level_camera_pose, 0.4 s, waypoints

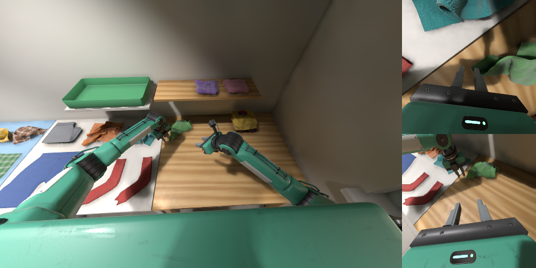R 0 563 392, -56 66 49, 66 1 75, 40. L -240 746 545, 8 99 9, 66 -12 74, 24. Base. Head -3 52. Camera 794, 0 79 62, 100 0 0
R500641348444566549566501575040 L440687386508599509566488574024 B500500500 E500500

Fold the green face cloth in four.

L442692388506600507567490574024
